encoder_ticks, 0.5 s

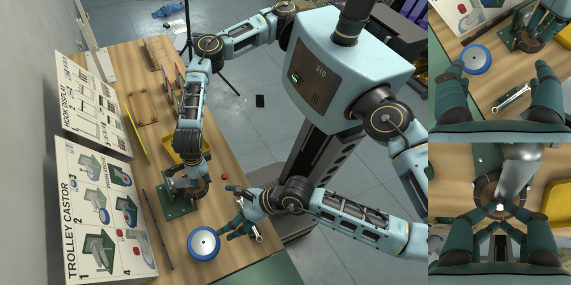R joints 83 0 -97 63 92 -83 148, 485 45 905, -9 -1 -100, 7 -100 0, 10, tips 19 -12 130, 19 14 130, -19 7 128, -19 -7 128. L joints 44 82 -60 135 58 -46 116, 449 206 965, 54 -35 -77, -55 -83 0, 112, tips 19 66 132, 19 -66 131, -19 -66 131, -19 66 131. Torso joints 723. Base. Camera 596 440 1672, -23 -54 -81, -93 38 1
2997,2050,943,2761,3091,1100,3737,10,19,-12,130,19,14,130,-19,7,128,-19,-7,128,2551,2986,1366,3589,2708,1525,3372,112,19,66,132,19,-66,131,-19,-66,131,-19,66,131,723,0,0,2048

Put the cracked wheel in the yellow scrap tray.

3014,2040,914,2750,3065,1089,2958,0,19,-5,127,19,2,125,-19,1,125,-19,-1,126,2553,2985,1368,3587,2713,1523,3369,111,19,66,132,19,-66,131,-19,-66,131,-19,66,132,722,0,0,2048
